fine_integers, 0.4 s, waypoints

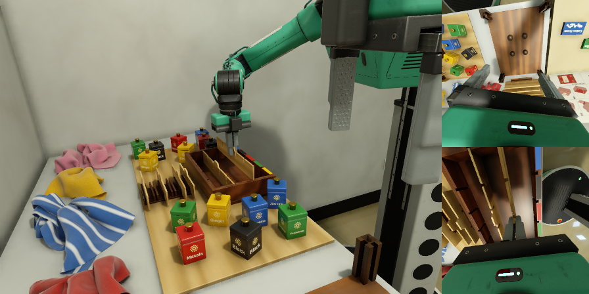R 450 -69 859, 0 0 -100, -96 -29 0, 3. L 385 528 1100, 0 0 -100, 0 100 0, 110. Base. Camera 527 753 1187, -5 -93 -35, -100 7 -6
44971,-6899,85949,-25217,18715,24,330,38467,52778,109996,-18,-31398,27,11000,0,0,0

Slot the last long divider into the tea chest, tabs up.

44991,-6855,85409,-25206,18709,19,26,38444,52775,110003,-18,-31408,11,11000,-8,26,0
